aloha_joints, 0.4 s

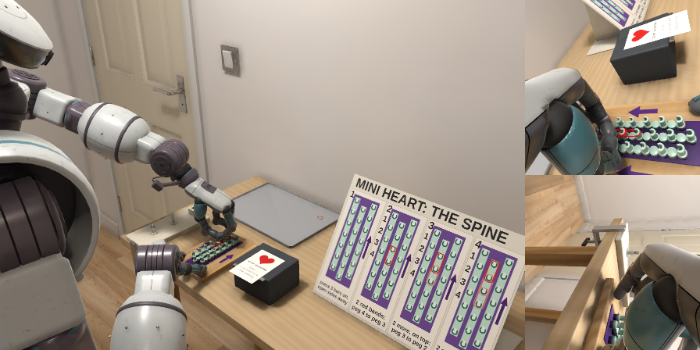R joints 25 14 -50 127 12 -53 -62, 462 191 29, 76 20 -62, -20 98 7, 43, tips 13 16 152, 21 103 153, 8 55 93. L joints 96 71 -100 120 70 -30 7, 575 233 42, -1 -8 -100, -69 72 -5, 0, tips 25 -51 133, 28 -65 136, 9 -56 78. Torso joints 476. Camera 20 -893 832, 48 76 -44, 83 -55 -5
[1.676, 1.247, -1.752, 2.087, 1.225, -0.517, 0.128, 0.00, 0.025, -0.051, 0.133, 0.028, -0.065, 0.136, 0.009, -0.056, 0.078, 0.440, 0.249, -0.880, 2.213, 0.218, -0.932, -1.088, 0.36, 0.013, 0.016, 0.152, 0.021, 0.103, 0.153, 0.008, 0.055, 0.093, 0.476]

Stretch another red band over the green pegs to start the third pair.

[1.574, 1.259, -1.657, 2.157, 0.824, -0.620, 0.665, 0.00, 0.027, -0.070, 0.122, 0.032, -0.047, 0.124, 0.009, -0.055, 0.079, 0.447, 0.249, -0.883, 2.189, 0.228, -0.944, -1.089, 0.35, 0.024, 0.015, 0.152, 0.027, 0.099, 0.154, 0.009, 0.055, 0.093, 0.475]
